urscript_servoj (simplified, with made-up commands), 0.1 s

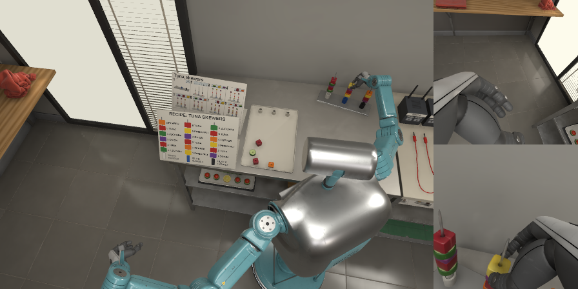R joints 36 56 5 65 47 -64 36, 545 -643 163, 36 28 -89, 61 -79 0, 14, tips 16 27 124, 16 66 125, 6 45 63. L joints 110 115 -68 70 102 -96 36, 218 684 340, 37 -64 -67, -52 -74 42, 36, tips 15 -21 125, 21 -72 126, 4 -72 125. Torso joints 353. Base. Camera -176 470 1433, 49 -19 -85, -45 -89 -6
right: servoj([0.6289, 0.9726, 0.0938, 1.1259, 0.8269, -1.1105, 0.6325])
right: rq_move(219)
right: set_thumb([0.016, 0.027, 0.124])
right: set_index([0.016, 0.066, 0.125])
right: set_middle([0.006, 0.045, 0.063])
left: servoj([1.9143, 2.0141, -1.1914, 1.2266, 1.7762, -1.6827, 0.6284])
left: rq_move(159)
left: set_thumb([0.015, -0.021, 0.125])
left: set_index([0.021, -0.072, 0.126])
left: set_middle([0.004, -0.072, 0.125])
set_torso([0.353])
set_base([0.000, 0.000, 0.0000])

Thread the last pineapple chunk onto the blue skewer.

right: servoj([0.6301, 0.9721, 0.0927, 1.1243, 0.8262, -1.1100, 0.6316])
right: rq_move(255)
right: set_thumb([0.016, 0.035, 0.122])
right: set_index([0.017, 0.058, 0.123])
left: set_thumb([0.015, -0.022, 0.125])
left: set_index([0.021, -0.073, 0.126])
left: set_middle([0.005, -0.073, 0.125])
